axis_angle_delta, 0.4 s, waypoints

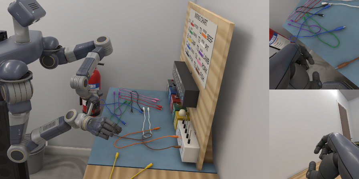R 517 -308 234, 93 -17 -32, 10 -72 69, 11, tips 18 28 106, 18 65 108, 6 44 74, -10 40 66, -21 39 59. L 341 59 88, -3 -8 -100, -40 -91 9, 10, tips 18 -29 107, 18 -64 108, 6 -43 74, -10 -41 66, -21 -39 59. Base. Camera 547 -1117 786, 1 91 -41, 100 2 7

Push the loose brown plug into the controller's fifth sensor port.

right position: 0.0 0.0 -0.1; rotation: -0.01 -0.36 -0.93 0.3; gripper: 1.0; thumb: 0.0 0.0 0.0; index: 0.0 0.0 0.0; middle: 0.0 0.0 0.1; ring: 0.0 0.0 -0.1; little: 0.1 0.0 0.0
left position: -1.0 0.2 -2.2; rotation: 0.59 -0.29 -0.75 7.8; thumb: 0.0 0.0 0.0; index: 0.1 0.0 -0.1; middle: 0.0 0.0 0.0; ring: 0.0 0.0 0.0; little: 0.1 0.0 -0.1
base: 0.0 0.0 0.0
